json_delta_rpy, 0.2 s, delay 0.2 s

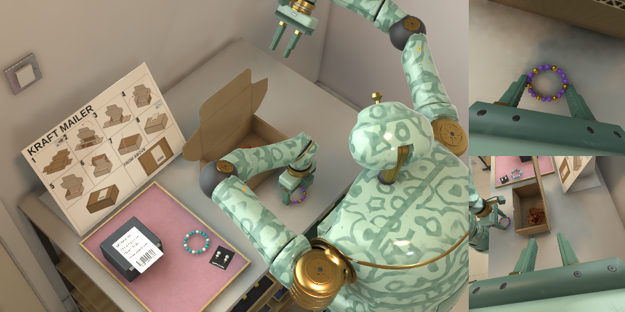R 615 -265 271, -1 65 -76, 100 2 0, 36. L 368 -62 13, 0 0 -100, 1 -100 0, 68. Base. Camera -130 735 1463, 40 -43 -81, -74 -68 0

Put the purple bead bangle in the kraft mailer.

{"left": {"position": {"x": 0.6, "y": -0.1, "z": 33.5}, "grip": 0.56}}
